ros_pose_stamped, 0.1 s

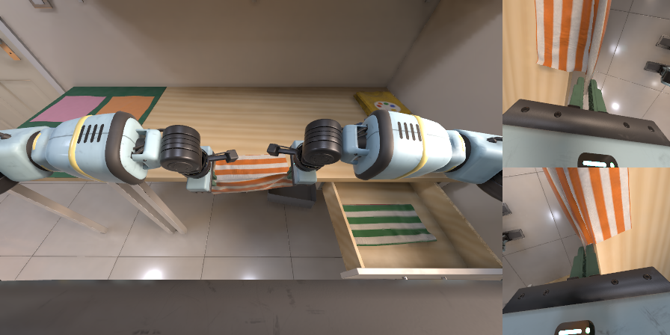R 501 -126 875, 32 7 -95, 95 0 32, 2. L 479 119 875, 30 -7 -95, -95 0 -30, 10. Base. Head 0 52. Camera 190 0 1302, 62 0 -78, 0 -100 0
right_pose: {position: {x: 0.5012, y: -0.1260, z: 0.8751}, orientation: {x: 0.693, y: 0.702, z: 0.138, w: 0.089}}
right_gripper: {position: 0.0023}
left_pose: {position: {x: 0.4789, y: 0.1186, z: 0.8750}, orientation: {x: -0.693, y: 0.703, z: -0.133, w: 0.084}}
left_gripper: {position: 0.0103}
base: {forward: 0.0000, left: 0.0000, turn_left: 0.000}
head: {pan: 0.000, tilt: 0.899}

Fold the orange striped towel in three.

right_pose: {position: {x: 0.5107, y: -0.1260, z: 0.8652}, orientation: {x: 0.696, y: 0.704, z: 0.123, w: 0.074}}
right_gripper: {position: 0.0000}
left_pose: {position: {x: 0.4883, y: 0.1186, z: 0.8652}, orientation: {x: -0.696, y: 0.705, z: -0.120, w: 0.072}}
left_gripper: {position: 0.0057}
base: {forward: 0.0001, left: 0.0000, turn_left: 0.000}
